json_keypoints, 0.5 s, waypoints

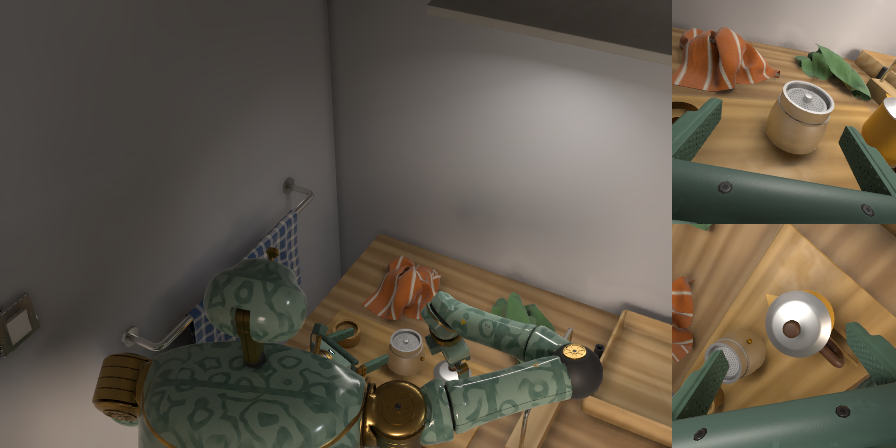R 432 -314 174, 36 -8 -93, -81 -51 -28, 110. L 494 -119 106, 73 -64 -24, -65 -76 5, 110. Base. Camera -824 -339 1546, 76 16 -63, 17 -98 -4
{"right": {"points": [388.7, -305.1, 285.5, 485.0, -281.0, 191.9, 379.1, -347.3, 156.1]}, "left": {"points": [406.4, -42.4, 135.1, 452.0, -168.5, 109.4, 536.0, -69.6, 102.3]}, "base": [0.0, 0.0, 0.000]}

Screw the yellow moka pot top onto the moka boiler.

{"right": {"points": [381.9, -310.8, 268.1, 466.7, -271.6, 168.6, 385.3, -370.2, 145.3]}, "left": {"points": [411.7, -48.4, 98.0, 438.8, -180.2, 75.4, 537.5, -95.6, 74.3]}, "base": [0.1, -0.2, 0.000]}
